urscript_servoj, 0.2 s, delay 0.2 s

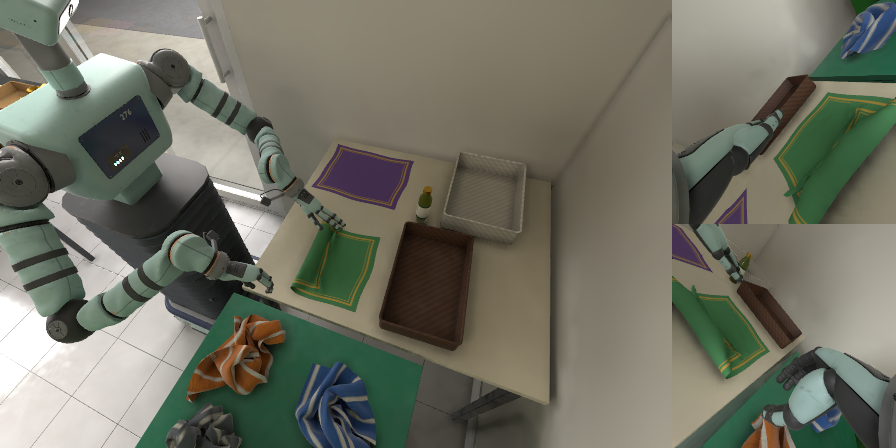R joints 33 37 -31 114 47 -89 65, 516 -151 132, 14 3 -99, 97 21 14, 31, tips 13 17 104, 17 61 106, 3 61 105. L joints 40 26 -37 99 37 -90 73, 556 101 103, 13 -1 -99, -99 8 -13, 26, tips 51 -85 63, 22 -120 83, 3 -127 87. Torso joints 247. Base. Camera 871 -389 838, -28 54 -79, 92 38 -7
servoj([0.5832, 0.6541, -0.5477, 1.9923, 0.8173, -1.5488, 1.1289]) # right
rq_move(157) # right
set_thumb([0.013, 0.017, 0.104]) # right
set_index([0.017, 0.061, 0.106]) # right
set_middle([0.003, 0.061, 0.105]) # right
servoj([0.7043, 0.4568, -0.6475, 1.7333, 0.6404, -1.5631, 1.2697]) # left
rq_move(173) # left
set_thumb([0.051, -0.085, 0.063]) # left
set_index([0.022, -0.120, 0.083]) # left
set_middle([0.003, -0.127, 0.087]) # left
set_torso([0.247])
set_base([0.000, 0.000, 0.0000])

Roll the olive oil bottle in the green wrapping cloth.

set_middle([0.003, 0.060, 0.105]) # right
rq_move(109) # left
set_thumb([0.081, -0.065, 0.056]) # left
set_index([0.023, -0.121, 0.081]) # left
set_middle([0.003, -0.129, 0.086]) # left
set_base([0.000, 0.000, -0.0001])
